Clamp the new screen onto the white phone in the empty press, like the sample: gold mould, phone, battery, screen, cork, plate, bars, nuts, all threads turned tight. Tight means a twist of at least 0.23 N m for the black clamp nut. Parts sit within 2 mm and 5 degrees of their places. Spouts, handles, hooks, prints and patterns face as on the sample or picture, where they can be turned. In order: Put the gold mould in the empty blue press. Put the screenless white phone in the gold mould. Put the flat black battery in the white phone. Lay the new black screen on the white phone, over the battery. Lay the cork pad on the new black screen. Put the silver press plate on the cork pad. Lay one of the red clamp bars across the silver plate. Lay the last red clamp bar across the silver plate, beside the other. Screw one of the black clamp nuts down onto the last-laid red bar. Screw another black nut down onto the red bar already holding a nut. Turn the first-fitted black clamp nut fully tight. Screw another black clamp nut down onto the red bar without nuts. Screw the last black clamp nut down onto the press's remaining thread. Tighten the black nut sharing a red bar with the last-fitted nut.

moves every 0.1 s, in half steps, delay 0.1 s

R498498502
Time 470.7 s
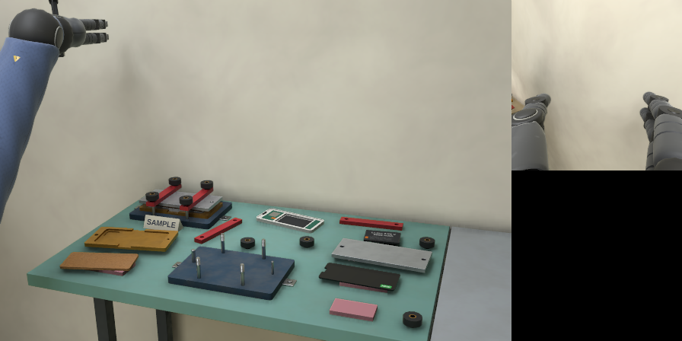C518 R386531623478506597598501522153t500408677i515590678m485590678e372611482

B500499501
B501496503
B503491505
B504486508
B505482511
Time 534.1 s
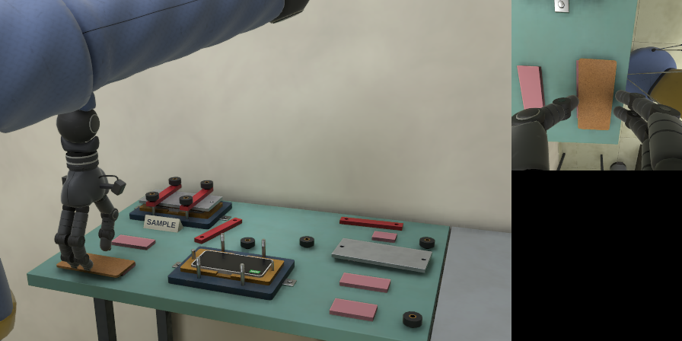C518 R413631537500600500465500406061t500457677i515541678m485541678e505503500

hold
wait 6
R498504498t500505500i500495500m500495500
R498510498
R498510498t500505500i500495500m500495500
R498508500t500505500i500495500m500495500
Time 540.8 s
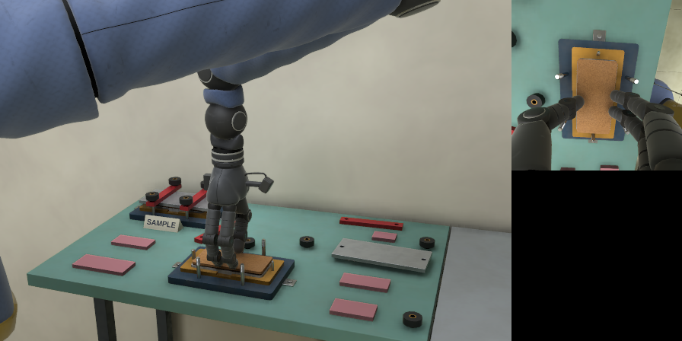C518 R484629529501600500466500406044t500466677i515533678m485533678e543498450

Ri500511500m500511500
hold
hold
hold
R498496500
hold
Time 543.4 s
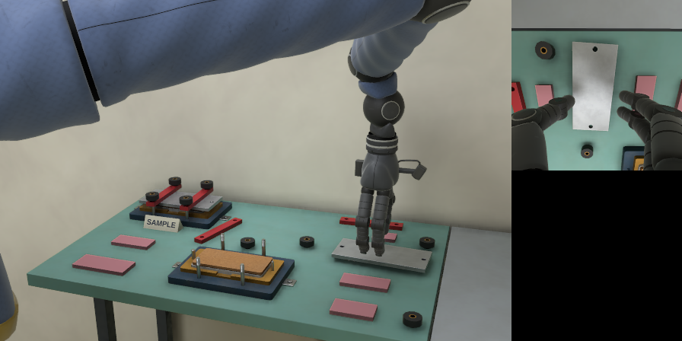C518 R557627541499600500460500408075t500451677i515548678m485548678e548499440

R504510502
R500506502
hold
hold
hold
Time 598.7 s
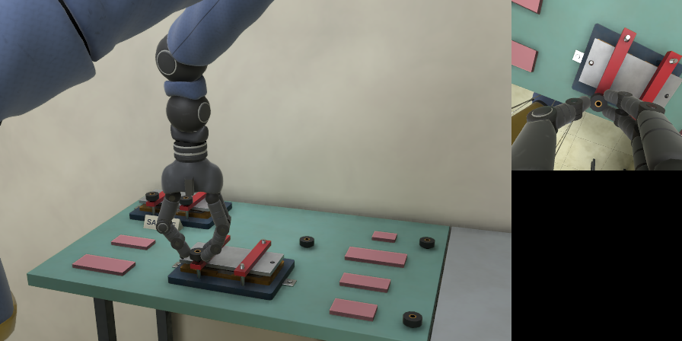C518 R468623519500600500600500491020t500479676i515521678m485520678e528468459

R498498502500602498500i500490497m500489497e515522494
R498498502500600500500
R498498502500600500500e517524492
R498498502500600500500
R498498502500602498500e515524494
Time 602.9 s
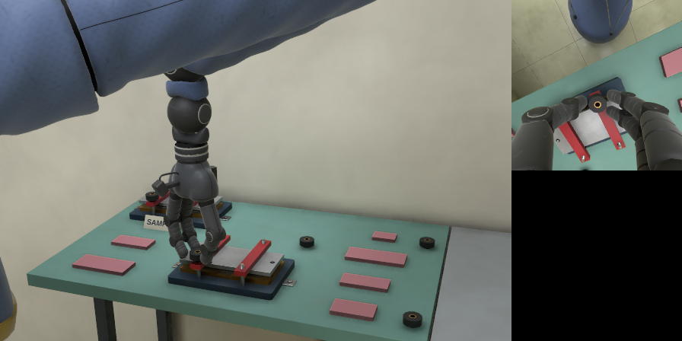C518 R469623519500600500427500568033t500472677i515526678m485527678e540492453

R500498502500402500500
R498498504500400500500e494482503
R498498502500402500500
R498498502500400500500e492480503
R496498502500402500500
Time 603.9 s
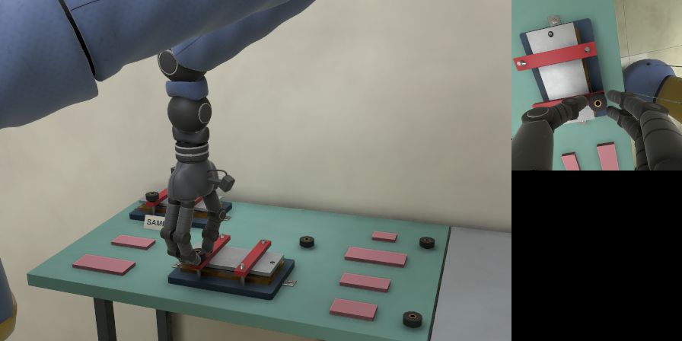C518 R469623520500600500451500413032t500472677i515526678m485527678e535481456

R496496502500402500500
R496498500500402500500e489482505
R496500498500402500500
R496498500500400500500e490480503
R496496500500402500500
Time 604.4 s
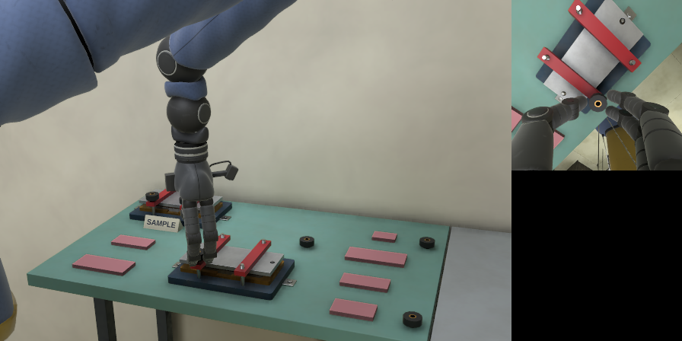C518 R468623520500600500539500408032t500472677i515526678m485527678e532476457

R494496499500402500500
R496498500500402500500e487480505
R498498500500402500500
R498498498500400500500
R496498498498400500500e489480505
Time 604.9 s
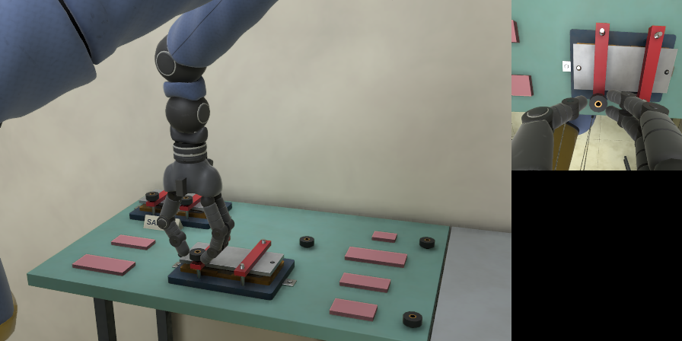C518 R468623520500600500596500473032t500472677i515526678m485527678e528470459

R498498498498402500500
R498496500500402500500e485478504
R498498498500406500500
R498496498500434500500
R496498500500472500500
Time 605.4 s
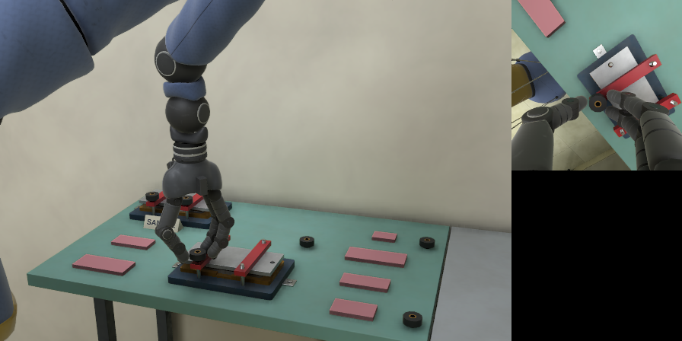C518 R468623519500600500586499552032t500472677i515526678m485527678e524464461

R498498500
R498498500500500500500
hold
Rt500503500i500497500m500497500
Rt500505500i500494500m500495500
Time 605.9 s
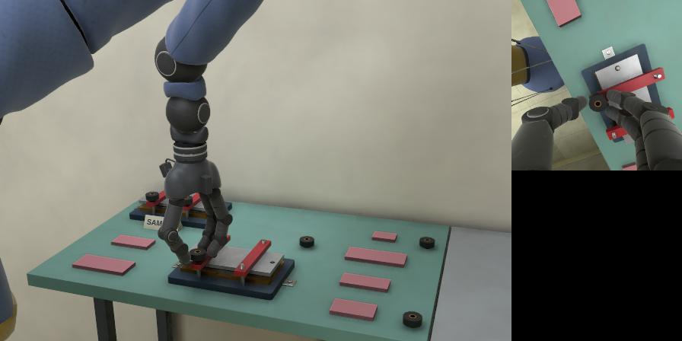C518 R468623519500600500573500569032t500472677i515526678m485527678e524463461

R496498500500502500500t500505500m500495500
R498498500500510500500t500505500i500494500m500495500
R498498500500522500500t500505500i500494500m500499500
R496498500500548500500t500502499i500498499m500498499e508512497
R496498502500580500500t500507497i500495498m500495498
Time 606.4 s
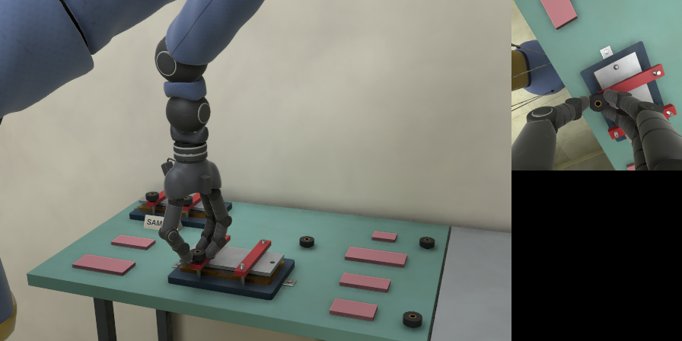C518 R468623519500600500578500563022t500477677i515520679m485522679e524464461

R498500502500596500500t500511495i500491496m500491497
R498498502500600500500t500512495i500490496m500490497e517526494
R498498502500602500500t500512495i500490496m500490497
R498498502500602498500
R498498502500602498500i500490497e515524494
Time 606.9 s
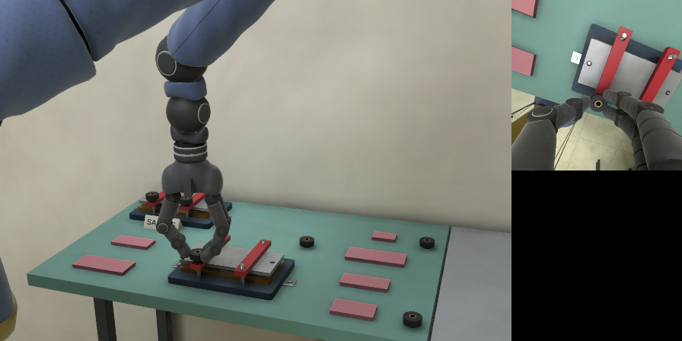C518 R468623520500600500599500485019t500479676i515520678m485521678e528469459

R498498502500600500500
R498498502500600500500e515522492
R500498500500600500500
R498498500500602500500
R498498500500602500500e515524492
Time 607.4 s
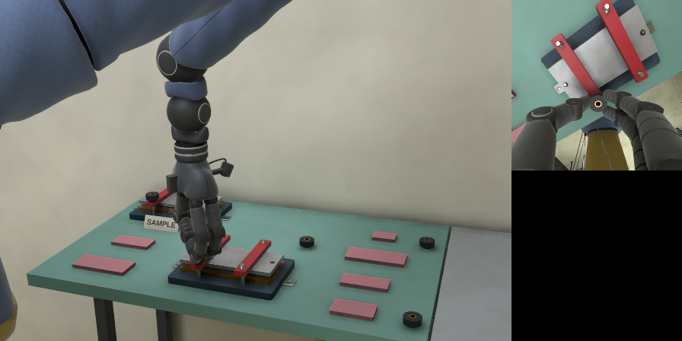C518 R468623520500600500547500412019t500479676i515520678m485521678e532475457

R498498500500600498500
R498498500500600498500
R498498500500602500500e515526490
R498498498500602500500
R498498498500600500500e513522489
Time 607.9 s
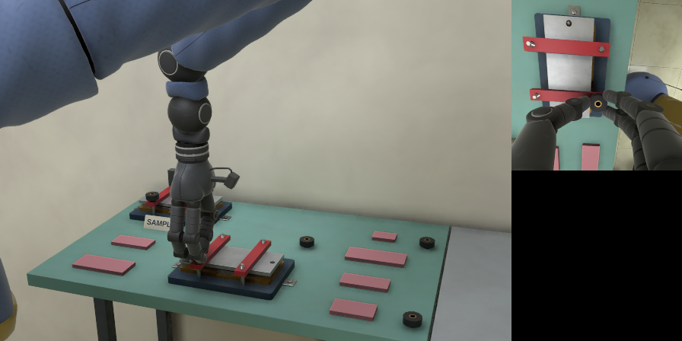C518 R469623520500600500457500409019t500479676i515519678m485520678e535481456

R498498498500600500500
R496498498500600500500
R496498498500596498500e511520493
R496498498500596498500
R496498500500598500500e509518493
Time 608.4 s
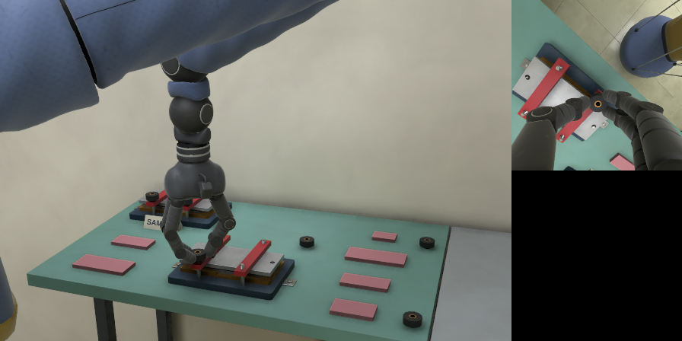C518 R469623519500600500405500469019t500478676i515519678m485520678e538487454

R496498500500598500500
R496498498500596500500
R496498498500596500500e507520495
R496498500500598498500
R494498499500596498500
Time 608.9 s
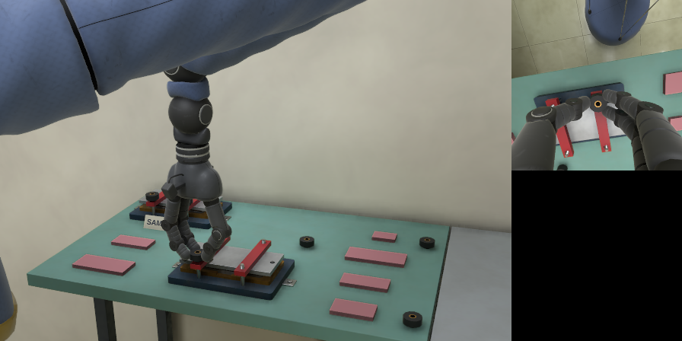C518 R469623519500600500422500562019t500478676i515519678m485520678e540491452

R494498499500596500500e509524493
R496498500500596500500
R494498499500598500500e509520493
R494498499500596500500
R494498499500580500500
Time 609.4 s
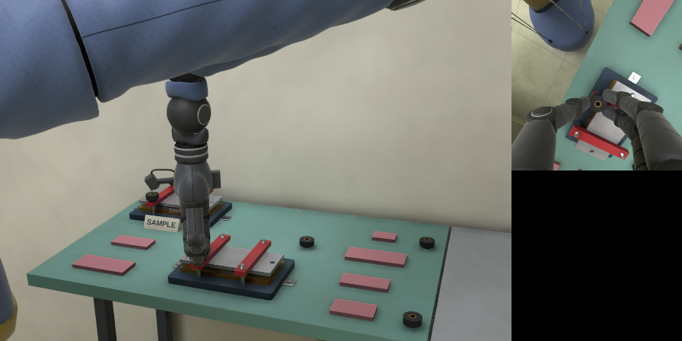C518 R468623519500600500498500600019t500478676i515519678m485520678e542496452

R496498500500542500500
hold
hold
R496498500500496500500t500510497i500493497m500493498
R496498500500492500500t500504499i500497499m500497499e498494500
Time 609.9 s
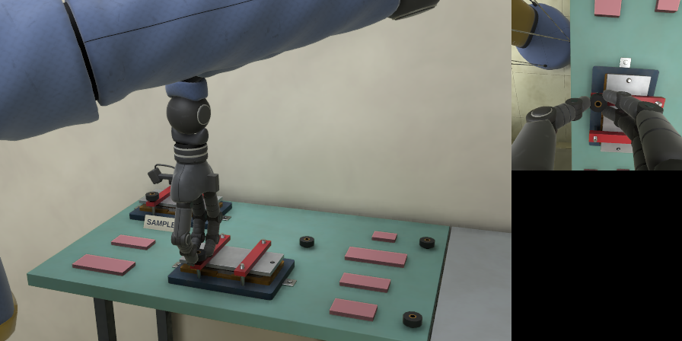C518 R468623519500600500534500594019t500478676i515519678m485520678e543499451

R496498500500474500500t500499500i500501500m500501500
R498498500498452500500t500498500i500502500m500502500
R498498500498428500500t500497500i500503500m500503500
R498498500500410500500t500496500i500503500m500503500e498486498
R500498500500402500500t500497500m500503500
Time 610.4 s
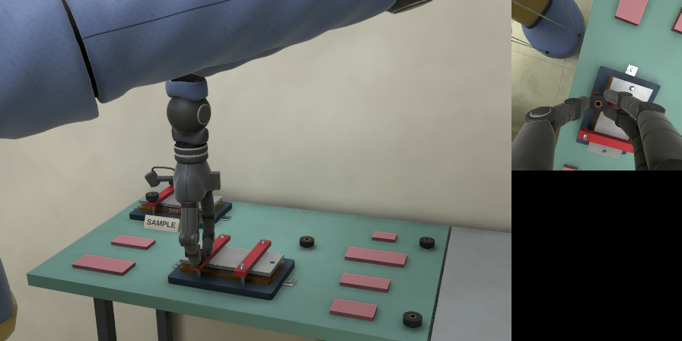C518 R468623519500600500510500600023t500476676i515522678m485522678e542497452

R500498500500402500500t500499500m500503500e496482500
R500498502500402500500i500502500m500501500
R500496502500400500500i500502500
R500498502500402500500t500499500e496484500
R500498502500400500500
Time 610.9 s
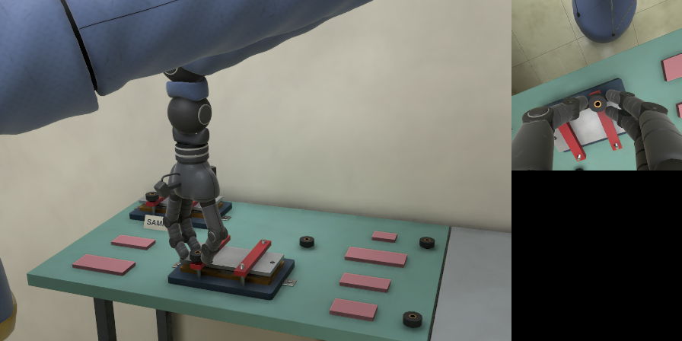C518 R469623519500600500423500564030t500473676i515525678m485526678e541492453

R498498502500400500500e492480503
R496498502500402500500
R498496502500402500500m500501500
R498496502500402500500e494482501
R498498502500402500500
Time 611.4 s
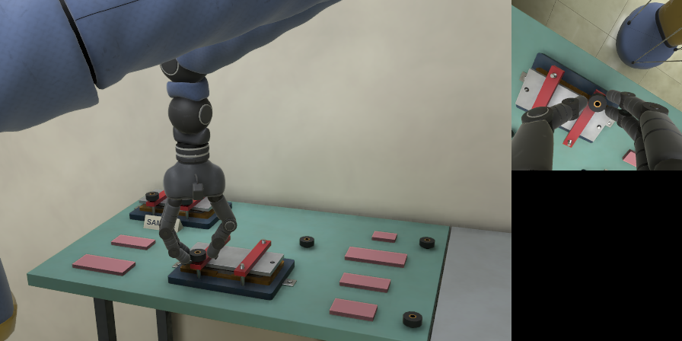C518 R469623519500600500401500487031t500473676i515526678m485526678e538487454

R496498504500400500500e489482507
R496498502500402500500
R496496502500402500500e492480503
R496498500500400500500
R496498502500400500500e489480507
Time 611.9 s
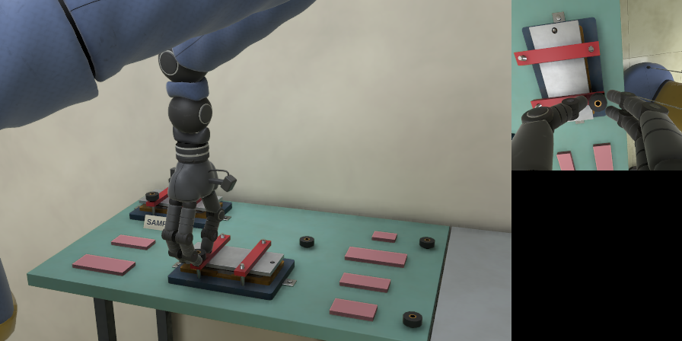C518 R469623520500600500457500410031t500473676i515526678m485527678e535481456

R494498501500400500500
R496498500500400500500
R496498500500402500500e490482503
R496496500500402500500
R496496500500402500500
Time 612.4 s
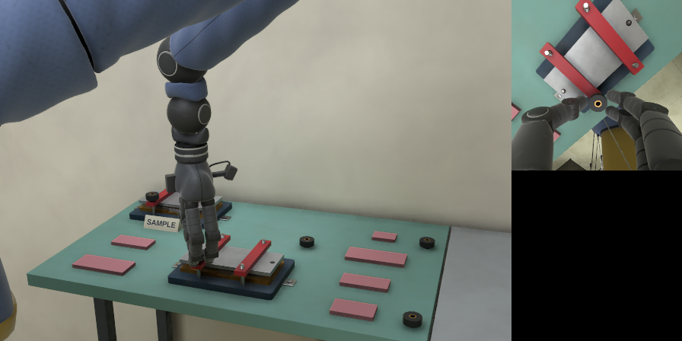C518 R468623520500600500545500411031t500473676i515526678m485527678e532476458

R496498498500402500500e489484505
R496498498500400500500
R496496500500402500500e487478505
R498498500500402500500
R498498498500402500500e488480503
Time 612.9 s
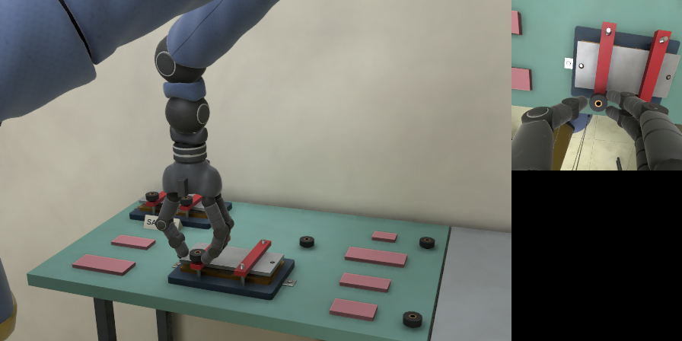C518 R468623520500600500598500481031t500473676i515526678m485527678e528470460

R498498498500402500500
R498496498500402500500e485480504
R498498498498412500500
R498498500498448500500
hold
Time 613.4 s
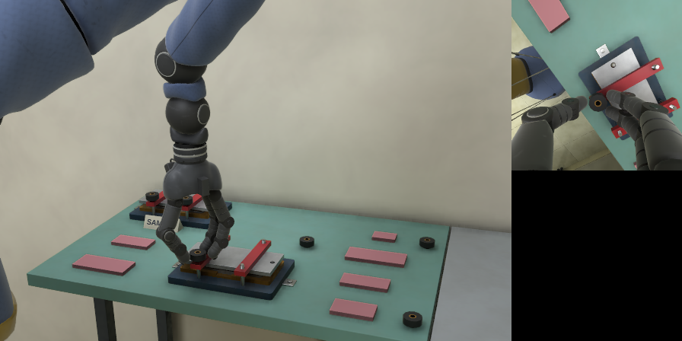C518 R468623519501600500578499563031t500473676i515526678m485527678e524464461

hold
Rt500501500i500498500m500499500
R496496500500504500500t500504500i500495500m500495500
R496496500500512500500i500495500
R496498502500526500500t500504500i500494500m500495500
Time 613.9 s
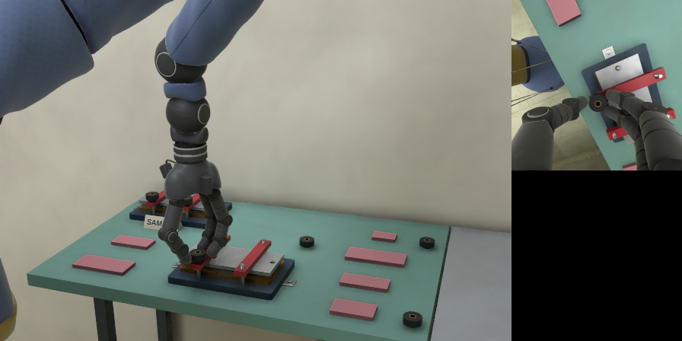C518 R468623519500600500573500568028t500474676i515524678m485525678e524463461

R496498502500556500500t500504500i500499499m500495500e511514495
R496498502500584500500t500501500i500498499m500499500
R496498502500598498500t500505498i500494498m500496498
R498498502500602498500t500509496i500490497m500492497e519526492
R496498502500602500500t500512495i500489496m500490496
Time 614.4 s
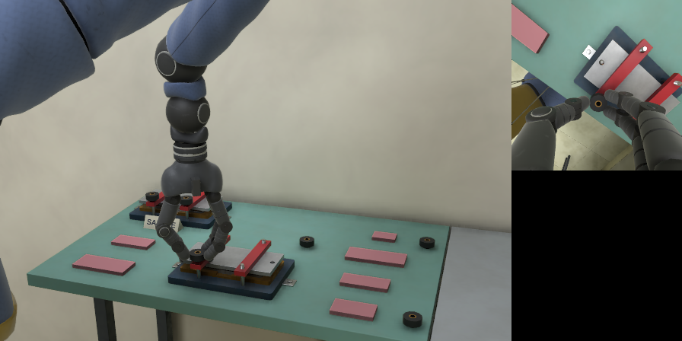C518 R468623519500600500598500518023t500477677i515522678m485522678e527467460

R498498502500600500500t500511496m500491497e517524492
R498498502500600498500i500489496m500491497
R498498502500600498500i500490497
R498498502502600500500e515524490
R498498500502602500500
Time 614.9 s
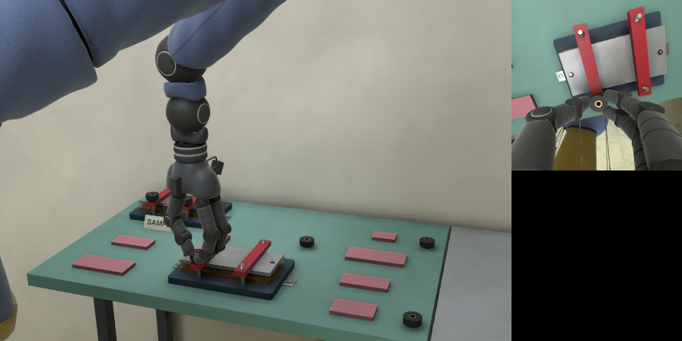C518 R468623520500600500574499432020t500478676i515521678m485521678e531473459

R498498500500600500500
R498498500500600500500e513526493
R496498500500600498500
R496498500500602498500
R496498500500602500500e515526492
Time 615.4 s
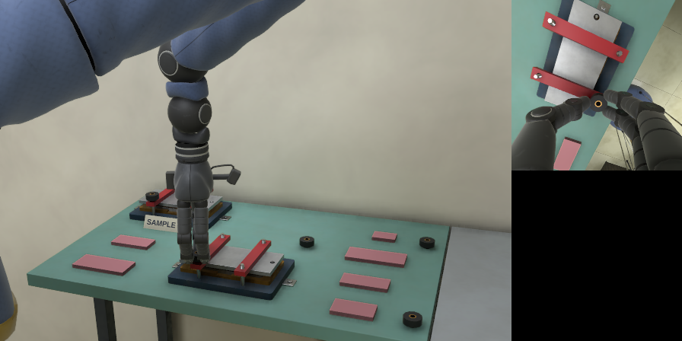C518 R469623520500600500490500401020t500478676i515521678m485521677e534479457

R496498500500600500500
R496498500500600500500e513524491
R496498500500600500500
R496498498500598500500e511522491
R496498500500598500500
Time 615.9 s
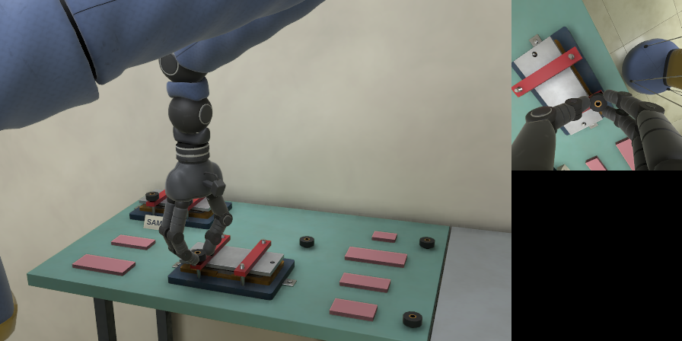C518 R469623520500600500415500448020t500478676i515520678m485520677e537485455

R494498499500598500500
R494498499500596500500e511520491
R494498499500596500500
R494498499500596498500
R494498499500596498500e511522493
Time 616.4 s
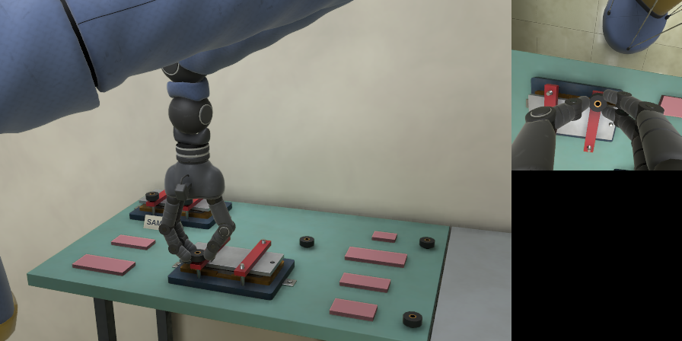C518 R469623519500600500406500534020t500477676i515520678m485520677e540490453

R494498499500596500500
R494498499500596500500e509520493
R494498499500596500500
R494498499500598500500e507518495
R494498499500598500500
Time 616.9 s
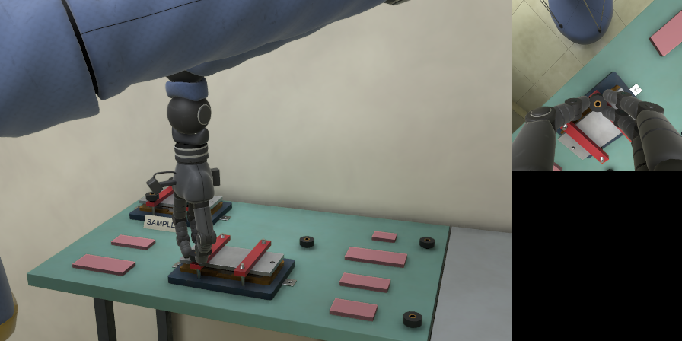C518 R469623519500600500466500594020t500477676i515520678m485520677e541495452

R494498501500596498500
R494498501500572498500e506516497
R494498499500534500500
hold
R496498500500500500500
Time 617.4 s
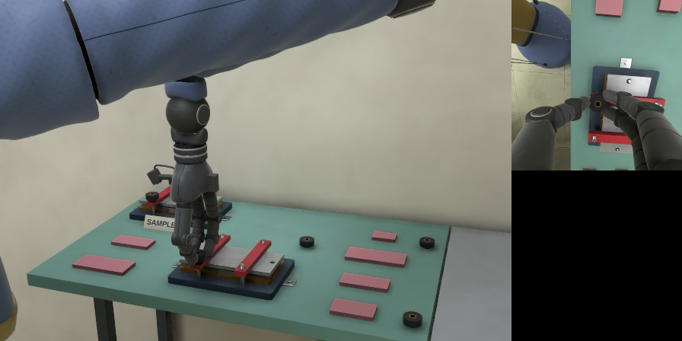C518 R468623519501600500533500594020t500477676i515520678m485520677e542498452

R498498500500500500500
hold
hold
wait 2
R496498500500498500500t500507498i500495499m500496499
R494498499500492500500t500501500i500499500m500499500
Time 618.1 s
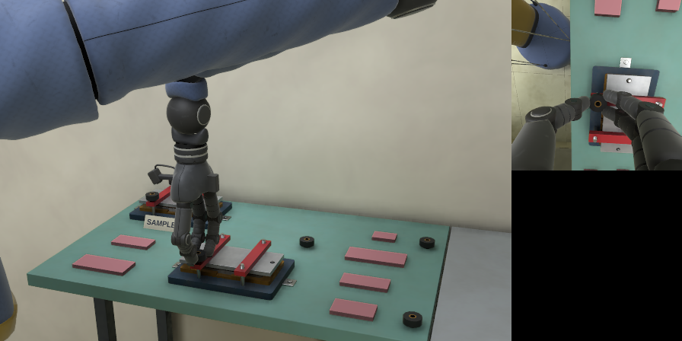C518 R468623519500600500534500594020t500478676i515520678m485520677e542498452

R496498500500474500500t500499500i500501500m500501500
R496498500500452500500t500497500i500502500m500502500
R496500500500428500500t500496500i500503500m500503500e498490500
R498500502500412500500
R498498502500406500500t500499500m500502500
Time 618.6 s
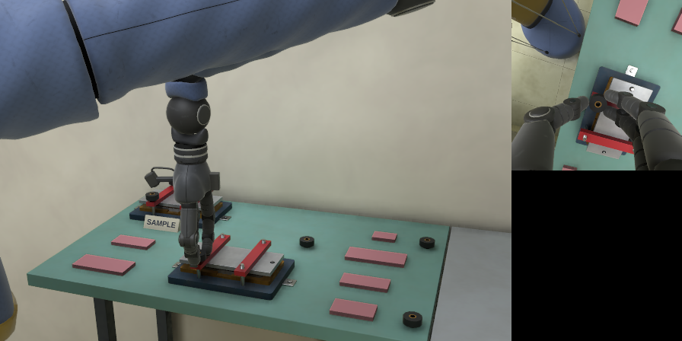C518 R468623519500600500502500600026t500474676i515523678m485523678e542497452

R500496500500406500500e496484498
R500496500500404500500i500502500m500501500
R500496502500402500500m500501500e496482500
R500498502500404500500t500499500m500501500
R500498502500404500500m500501500e494482501
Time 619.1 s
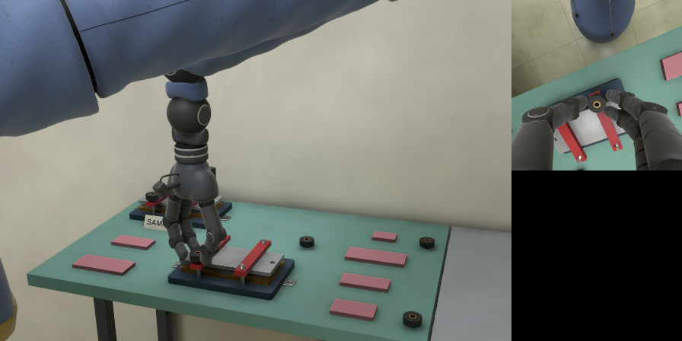C518 R468623519500600500424500565030t500473676i515525678m485525678e540493453

R498498502500404500500
R498496502500404500500
R498498502500404500500e494484503
R498498502500400500500
R496498502500400500500e491480505
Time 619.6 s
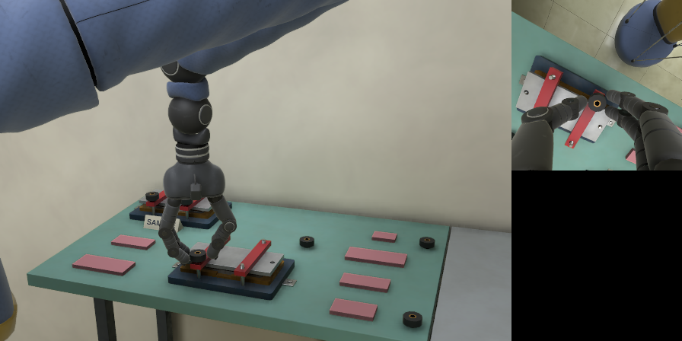C518 R469623519500600500400500491031t500472676i515526678m485526678e539488454

R496498502500400500500
R496498502500400500500
R498496502500400500500e492478501
R496496502500400500500
R496498500500426500500
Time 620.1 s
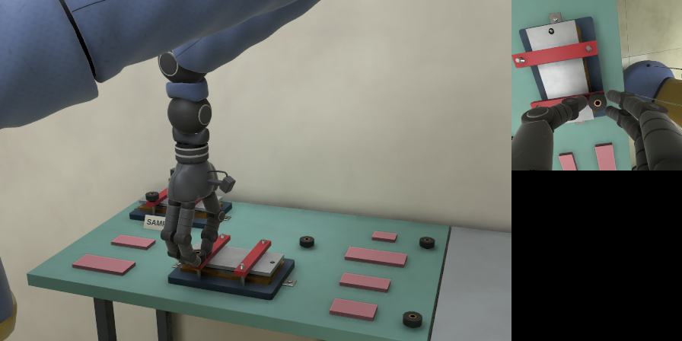C518 R469623520500600500454500411031t500472676i515526678m485526678e536482456

R496498500500468500500
hold
hold
R500496502t500501500i500497499m500499500
R500496502500504500500t500505500i500494499m500495500
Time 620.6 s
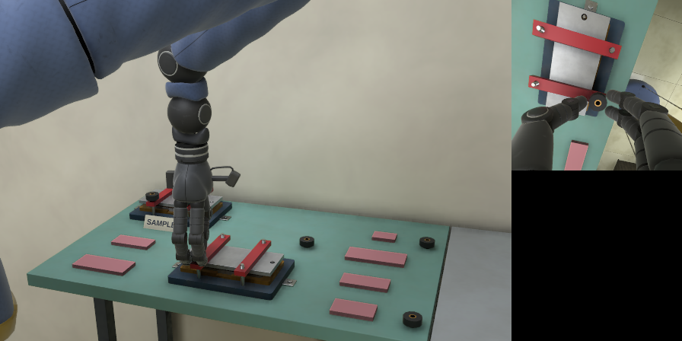C518 R468623520500600500485500401031t500472676i515526678m485526678e535480456

R500496500500512500500
R500498500500526500500t500505500i500501500m500495500
R500498500500554498500t500499500i500501500m500499500e506512497
R498498500500580498500t500504499i500496499m500497499
R498498500500594498500t500509497i500492498m500493497e511520493
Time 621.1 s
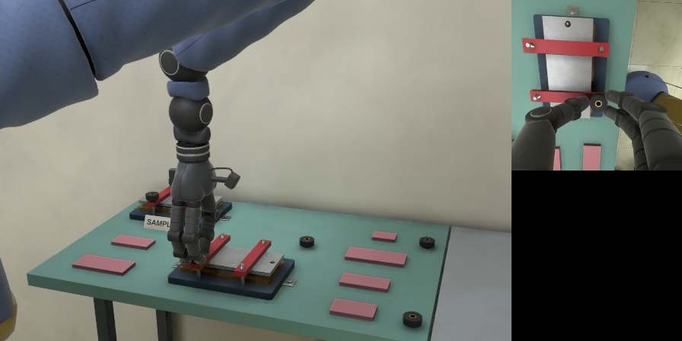C518 R469623520500600500458500409025t500476677i515524678m485523679e536481455

R498500498500598500500t500513495i500489497m500489496
R498498498500598500500e513522489
R498498500500598500500i500490497
R496498500500598498500e511522495
R496498500500596498500
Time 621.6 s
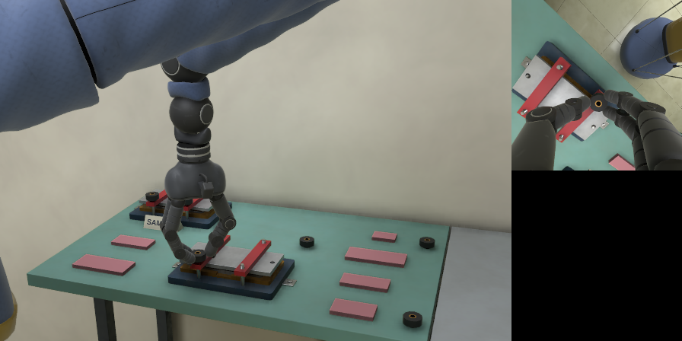C518 R469623520500600500405500468021t500478676i515522678m485521678e538487454

R496498500500596500500e509520493
R496498500500598500500
R496498500500598498500e509520495
R496498500500596498500
R496498500500596500500e509520491
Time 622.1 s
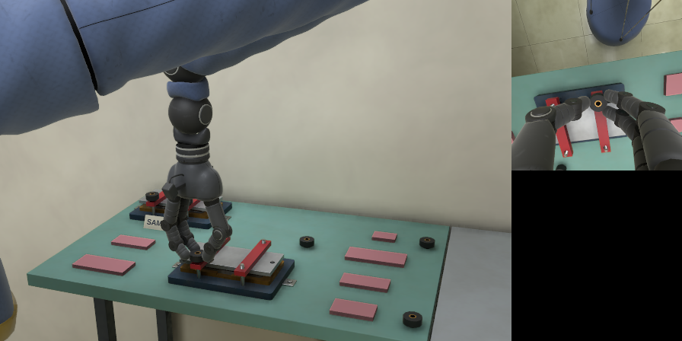C518 R469623519500600500421500561021t500477676i515521678m485521678e540492453

R496498502502596500500
R496498502500598498500e509520495
R496498502500598498500
R496498502500598500500e507518495
R496498502500596500500
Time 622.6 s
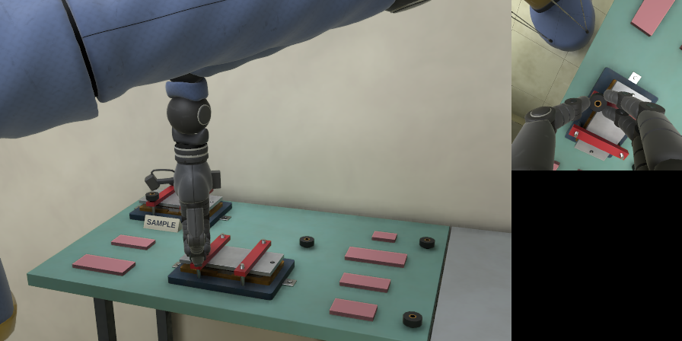C518 R468623519500600500497500600021t500477676i515521678m485520677e542497452

R496498502500572500500
R498498502500534498500
hold
hold
Rt500512496i500492497m500493498
